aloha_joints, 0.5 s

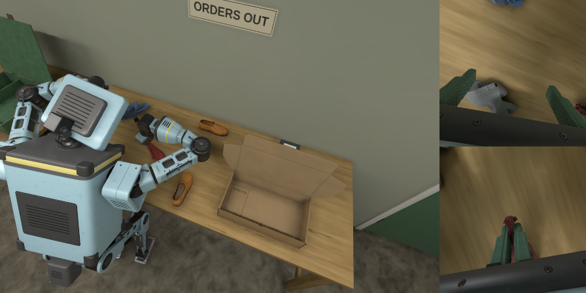R joints 125 51 -84 132 92 -77 10, 410 -135 86, 10 29 -95, 95 -32 0, 6. L joints 139 26 -87 99 105 -97 74, 491 88 170, 0 0 -100, 1 -100 0, 110. Torso joints 315. Base. Camera -269 -641 1071, 60 6 -79, 19 -98 6
[2.420, 0.461, -1.526, 1.728, 1.841, -1.691, 1.297, 1.00, 2.176, 0.891, -1.472, 2.297, 1.612, -1.344, 0.169, 0.06, 0.315, 0.000, 0.000, 0.000]

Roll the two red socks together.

[2.368, 0.526, -1.480, 1.691, 1.916, -1.618, 1.438, 0.61, 2.216, 0.925, -1.378, 2.281, 1.671, -1.317, 0.190, 0.02, 0.315, 0.000, 0.000, 0.000]
